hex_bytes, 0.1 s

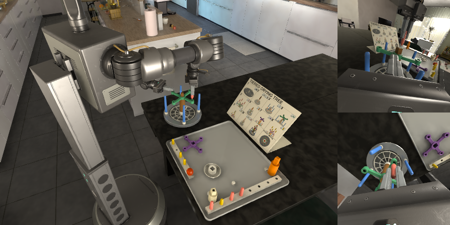R 109 727 1066, 1 100 0, -1 0 -100, 13. L -16 774 1180, 88 0 -47, -47 0 -88, 0. Base. Camera 1753, -3 64 77, 100 5 0

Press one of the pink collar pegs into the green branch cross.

8007FD8307F87EE800FF97EB805800800800800FEE800800800
